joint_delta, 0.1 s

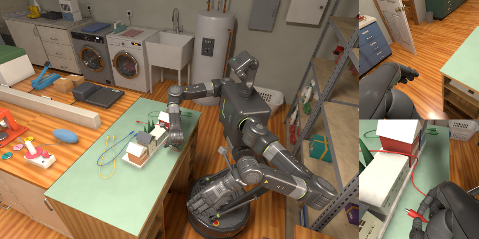R joints 89 -2 -102 86 -95 113 47, 416 -14 919, 48 -14 -87, -60 -78 -20, 0, tips 19 35 106, 19 55 108, 7 45 62, -11 43 55, -22 42 51. L joints 99 111 -71 122 92 -71 50, 328 471 1132, 21 -35 -91, -86 -50 0, 96, tips 15 12 123, 21 -106 124, 4 -106 125, -13 -107 122, -28 -104 102. Torso joints 307. Base. Camera 489 897 1865, -12 -77 -63, -99 14 2

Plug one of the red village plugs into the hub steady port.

R489498490491488488502499t501509496i502490493m500500500r500500500l501500500 L500500500500500500499500 B500500500
